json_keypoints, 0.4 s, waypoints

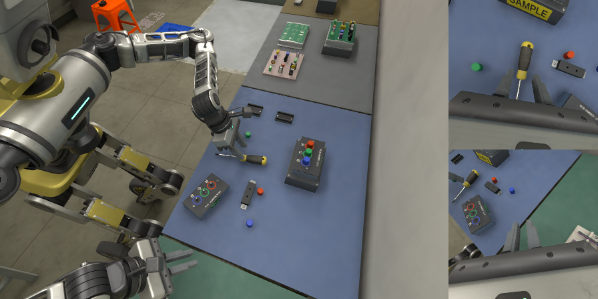R 432 -236 798, 57 48 -67, 65 -76 0, 15. L 487 116 754, 47 0 -88, -1 -100 0, 37. Base. Camera 561 -324 1382, -17 56 -81, 97 23 -4
{"right": {"points": [363.5, -293.4, 877.7, 420.6, -222.5, 797.7, 442.9, -248.9, 797.7]}, "left": {"points": [430.1, 115.8, 859.6, 486.5, 86.8, 753.7, 487.2, 144.3, 753.9]}, "base": [0.0, 0.0, 0.000]}

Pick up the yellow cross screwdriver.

{"right": {"points": [363.6, -293.3, 877.5, 420.6, -222.4, 797.4, 443.0, -248.7, 797.5]}, "left": {"points": [440.4, 115.6, 827.1, 497.0, 87.4, 721.1, 496.9, 144.8, 721.3]}}
